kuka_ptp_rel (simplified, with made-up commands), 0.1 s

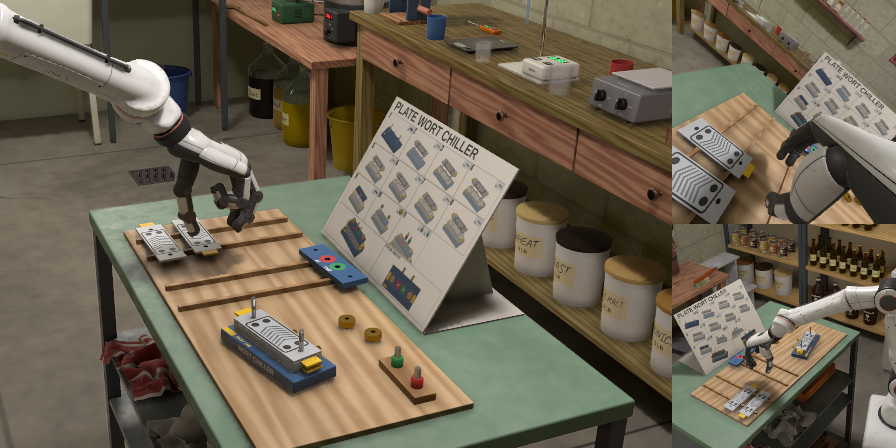R joints 5 8 111 -26 30 18, 655 -58 104, -2 -1 -100, 96 -29 -1, 57, tips 22 27 177, 34 106 178, 9 105 178, -14 57 94, -30 56 84. Torso joints 459. Base. Camera -363 -1322 806, 66 63 -40, 70 -72 3

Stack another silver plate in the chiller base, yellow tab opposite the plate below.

PTP_REL {A1 -2.61, A2 1.41, A3 -1.32, A4 -3.96, A5 1.04, A6 5.66}
GRIP(57.0)
